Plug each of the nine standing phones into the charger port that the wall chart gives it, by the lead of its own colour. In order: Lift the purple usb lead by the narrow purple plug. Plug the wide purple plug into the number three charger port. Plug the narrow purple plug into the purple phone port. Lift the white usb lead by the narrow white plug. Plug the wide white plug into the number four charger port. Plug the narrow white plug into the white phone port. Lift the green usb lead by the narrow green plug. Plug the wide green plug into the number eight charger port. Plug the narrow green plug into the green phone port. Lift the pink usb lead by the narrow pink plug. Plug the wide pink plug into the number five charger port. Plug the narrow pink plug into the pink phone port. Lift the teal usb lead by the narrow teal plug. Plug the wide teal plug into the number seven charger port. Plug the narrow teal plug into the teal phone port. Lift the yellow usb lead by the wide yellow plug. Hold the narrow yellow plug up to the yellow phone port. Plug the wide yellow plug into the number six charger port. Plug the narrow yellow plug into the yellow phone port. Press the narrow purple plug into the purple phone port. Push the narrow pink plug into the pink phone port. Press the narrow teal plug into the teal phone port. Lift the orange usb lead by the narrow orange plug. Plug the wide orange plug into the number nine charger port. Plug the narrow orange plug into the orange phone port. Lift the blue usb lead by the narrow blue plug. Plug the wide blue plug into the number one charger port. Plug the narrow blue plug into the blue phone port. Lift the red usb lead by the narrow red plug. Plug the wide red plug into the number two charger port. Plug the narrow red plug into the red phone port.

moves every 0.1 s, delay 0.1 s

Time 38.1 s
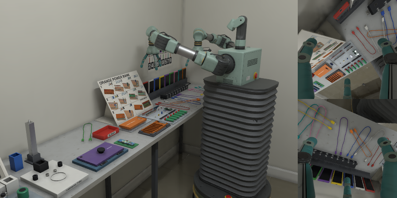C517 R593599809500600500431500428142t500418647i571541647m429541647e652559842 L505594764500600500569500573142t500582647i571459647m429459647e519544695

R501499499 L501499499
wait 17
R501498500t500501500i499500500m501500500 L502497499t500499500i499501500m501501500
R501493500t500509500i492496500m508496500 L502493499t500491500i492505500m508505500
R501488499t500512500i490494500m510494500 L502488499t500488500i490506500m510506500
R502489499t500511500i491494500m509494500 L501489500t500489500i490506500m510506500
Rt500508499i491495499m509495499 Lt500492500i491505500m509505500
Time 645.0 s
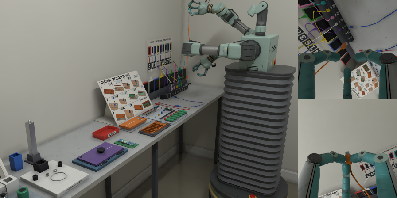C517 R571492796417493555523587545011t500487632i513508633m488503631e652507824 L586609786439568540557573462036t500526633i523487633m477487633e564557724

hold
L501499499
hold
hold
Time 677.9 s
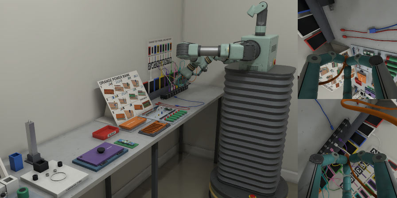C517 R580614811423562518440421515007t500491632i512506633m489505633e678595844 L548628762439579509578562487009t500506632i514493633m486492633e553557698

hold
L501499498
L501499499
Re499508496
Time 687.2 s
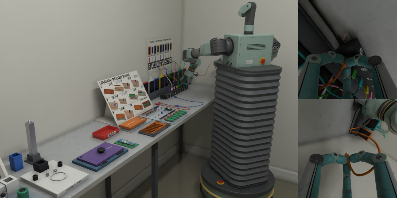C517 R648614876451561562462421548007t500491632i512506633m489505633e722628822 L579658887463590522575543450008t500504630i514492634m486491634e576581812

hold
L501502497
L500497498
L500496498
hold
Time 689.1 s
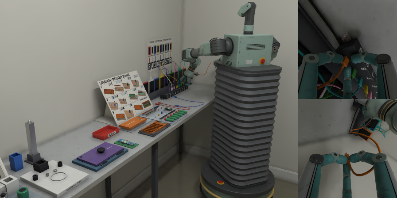C517 R648615877451562561462421548007t500491632i512506633m489505633e722628822 L579657886465591521576541450023t500520633i517490632m484491632e575580811

L513480490i501500501m494496501
L522475483t500501500i500500501m495497501
L530473477500501500500m498499500e491480500
L530470470502505501500t500501500m501501500
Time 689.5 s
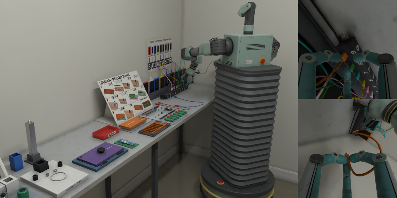C517 R648615877451562562462421548007t500491632i512506633m489505633e722628822 L584651883465591522576542450031t500522632i520488633m478487632e571575811

L525468462504512502500m503502500
L516467455506518503500
L508466448508525505500
L503466443510529507500
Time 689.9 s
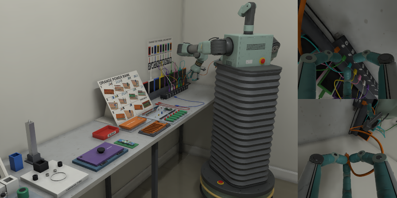C517 R648615877451561561462421548007t500491632i512506633m489505633e722628822 L592640870466588532566547441030t500523632i520488633m480488632e559567805

L499466440512532509500
L497468442512531509500
L497473451511526508500
L497480464508519507500
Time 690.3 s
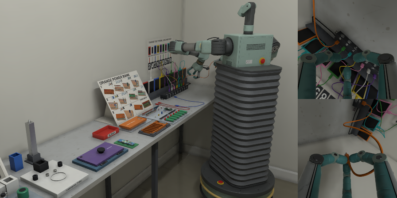C517 R648614876451561561462421548007t500491632i512506633m489505633e722628822 L592628851474579556536561430030t500523632i520488633m480488632e543563791

L499488480505511505500
hold
hold
hold
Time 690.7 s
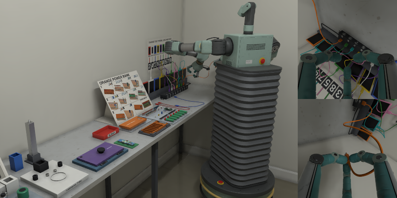C517 R648615876451562562462421548007t500491632i512506633m489505633e722628822 L591624844478574564523567430030t500523632i520488633m480488632e540563787

hold
hold
hold
B500500504
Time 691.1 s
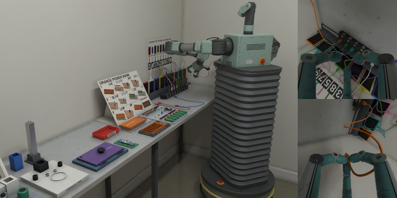C517 R648614876451562562462421548007t500491632i512506633m489505633e722628822 L591624844478574563523567430030t500523632i520488633m480488632e540563787

B500500514
B501500528
B501500541
B501501552
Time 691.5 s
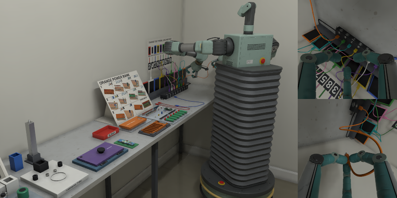C517 R638615875446561558459421545007t500491632i512506633m489505633e716628826 L584624839473574562529567432030t500523632i520488633m480488632e536563778

B501501561
B501501569
B501500574
B501500577
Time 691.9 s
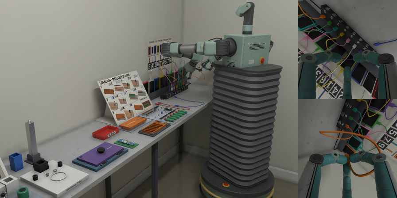C517 R611615867436562546450421536007t500491632i512506633m489505633e697628834 L565624821462574555542567438030t500523632i520488633m480488632e531563752

B502501578
B502501576
B501501571
B501500564
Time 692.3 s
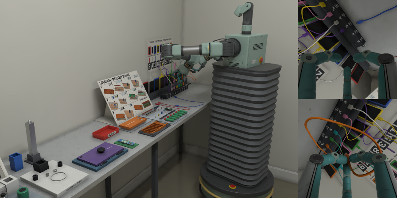C517 R583615852428562531443421524007t500491632i512506633m489505633e675628839 L549624797451574545554567449030t500523632i520488633m480488632e531563722

B501500555
L502498500500500500500 B501500544
B500501531
L501499500 B500500518
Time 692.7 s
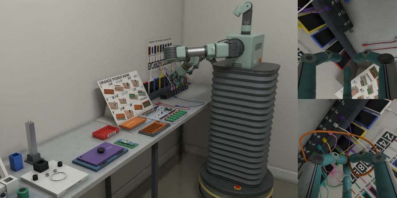C517 R569615840424562521441421517007t500491632i512506633m489505633e661628839 L542624781445574539561567457030t500523632i520488633m480488632e534563704

hold
hold
hold
hold
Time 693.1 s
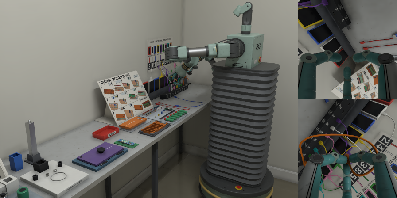C517 R568615839424562520441421516007t500491632i512506633m489505633e660628839 L542624780445574538561567458030t500523632i520488633m480488632e535563702

hold
hold
Re498502496
Re494508484
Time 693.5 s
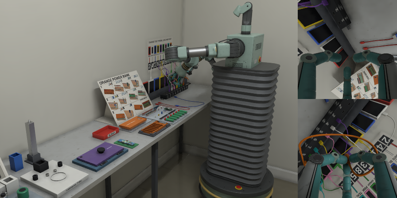C517 R568615839424562520441421516007t500491632i512506633m489505633e660628839 L542624779445574538561567458030t500523632i520488633m480488632e535563702

Re489513472
Re486515464
Re485514462
Re487509470
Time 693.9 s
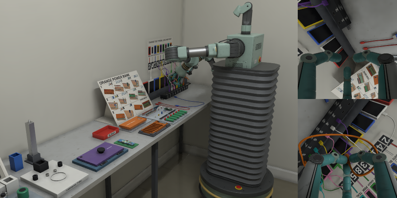C517 R568614839424561519441421516007t500491632i512506633m489505633e656633828 L542624780445574538561567458030t500523632i520488633m480488632e535563702

hold
hold
hold
R506498512500502498500
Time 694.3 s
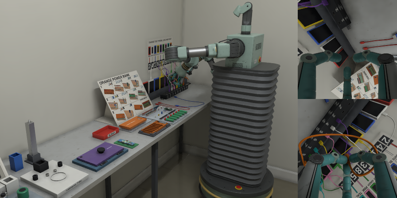C517 R568615839424562520440421516007t500491632i512506633m489505633e654634824 L542624779445574538561567458030t500523632i520488633m480488632e535563702

R512498525499503496500
R519497544498505492500
R525498557497507490500
R527498566497508488500e505479539
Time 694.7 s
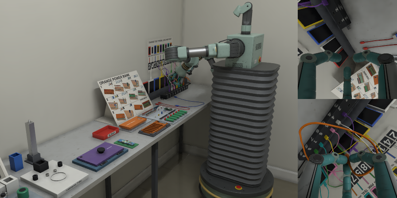C517 R573615851430568522435426521007t500491632i512506633m489505633e656631832 L542624779445574538561567458030t500523632i520488633m480488632e535563702

R528498568497508488500e507477540
R528497569497508488500e507475540
R528497569498508488500e508473539
R526497569498509488500e507472536
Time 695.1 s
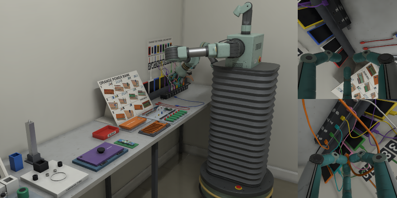C517 R583615876443578526428437530007t500491632i512506633m489505633e659623846 L542625780445574538561567458030t500523632i520488633m480488632e535563702

R525497569498509488500e504470533
R523498569498509488500e500469529
R522498570498509488500e495468527
R518498570499509488500e490464525
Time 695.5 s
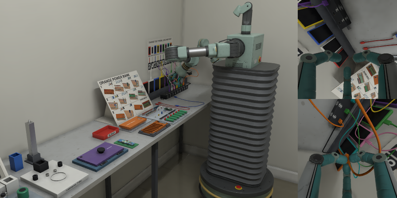C517 R592615901458586528423450540007t500491632i512506633m489505633e660612857 L542624780445574538561567458030t500523632i520488633m480488632e535563702

R512499570499508489500
R499500562500506491500
R487503552500505494500
R478508537
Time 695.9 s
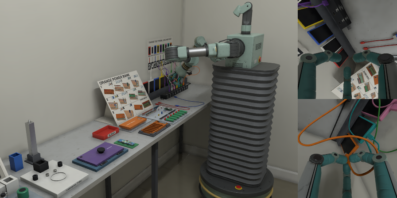C517 R593616924471591529421460547007t500491632i512506633m489505633e655598865 L542624780445574538561567458030t500523632i520488633m480488632e535563702

R475513525
R477514515
R483512509
R490506504
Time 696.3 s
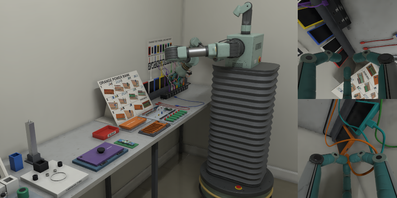C517 R586621932472591529422461548007t500491632i512506633m489505633e649589866 L542624780445574538561567458030t500523632i520488633m480488632e535563702

hold
hold
R500499498
hold
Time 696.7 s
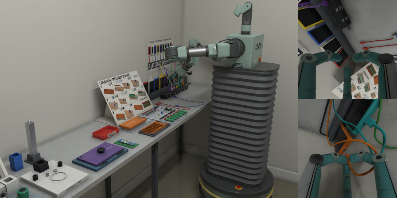C517 R584622932472591530422460548007t500491632i512506633m489505633e648589866 L542624780445574538561567458030t500523632i520488633m480488632e535563702

hold
hold
hold
R501498497
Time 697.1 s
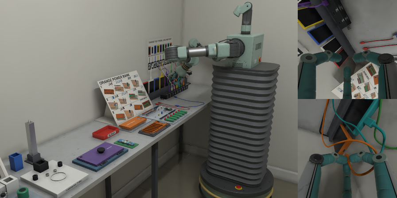C517 R584622932472591530422460548007t500491632i512506633m489505633e648589866 L542624780445574538561567458030t500523632i520488633m480488632e535563702

hold
R501498497
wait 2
R501500497500499500500
R501503497
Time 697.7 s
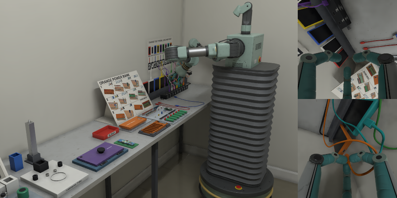C517 R584622932472591530422460548007t500491632i512506633m489505633e648589866 L542624780445574538561567458030t500523632i520488633m480488632e535563702

R502505497
R502504498
R501503498
R501502498
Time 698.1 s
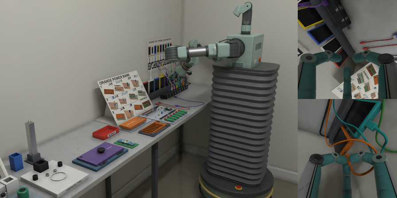C517 R584624932472591530421460547007t500491632i512506633m489505633e648590865 L542624780445574538561567458030t500523632i520488633m480488632e535563702

R501502498
hold
hold
R501498499
R501497499
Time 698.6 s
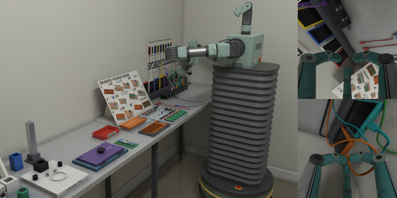C517 R584625932471591530421460547007t500491632i512506633m489505633e648591865 L542624780445574538561567458030t500523632i520488633m480488632e535563702

R501498499
R501500499
hold
hold
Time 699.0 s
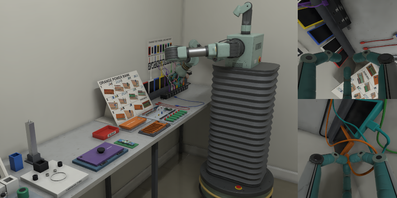C517 R584625932472591530421460547007t500491632i512506633m489505633e648590865 L542624780445574538561567458030t500523632i520488633m480488632e535563702

hold
hold
R501503498
R501506498
hold
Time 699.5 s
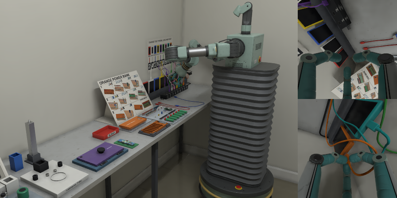C517 R584625932471591530421460547007t500491631i512506633m489505633e648591865 L542624780445574538561567458030t500523632i520488633m480488632e535563702

hold
hold
R501502499
R501497499
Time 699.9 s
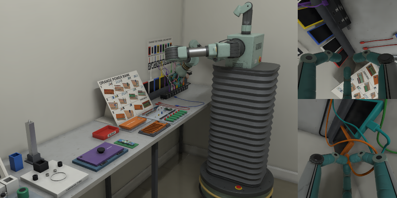C517 R584625932471591530422459547007t500491631i512506633m489505633e648591865 L542624779445574538561567458030t500523632i520488633m480488632e535563702

R501493498
R501490498
R501489498t500516487m524487477
hold
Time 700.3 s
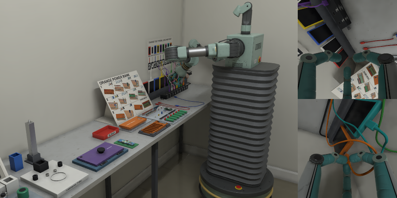C517 R584623932472591530421460547007t500491632i512506633m489505633e648590865 L542624780445574538561567458030t500523632i520488633m480488632e535563702

hold
hold
hold
R502501499501500500500
R503503499501499500500
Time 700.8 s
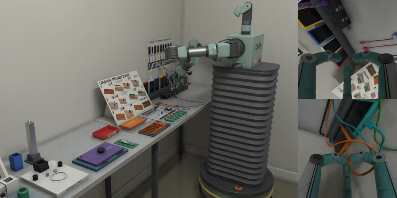C517 R584622932472591530421460547007t500491632i512506633m489505633e648590866 L542624780445574538561567458030t500523632i520488633m480488632e535563702

R504505498
R502504498
R501504498
R501503498
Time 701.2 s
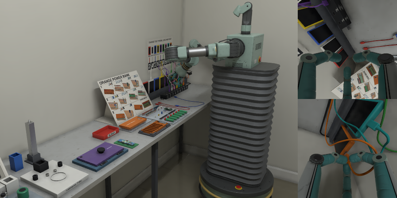C517 R585624932471591530421460546007t500491632i512506633m489505633e649591865 L542624780445574538561567458030t500523632i520488633m480488632e535563702

hold
hold
hold
R501502499
R501504499
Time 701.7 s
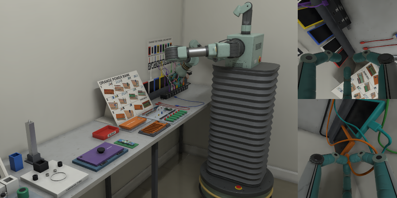C517 R585625932471591531421459546007t500492631i512506633m489505633e649591865 L542624780445574538561567458030t500523632i520488633m480488632e535563702

R501505499
R502506498
R502506498
hold
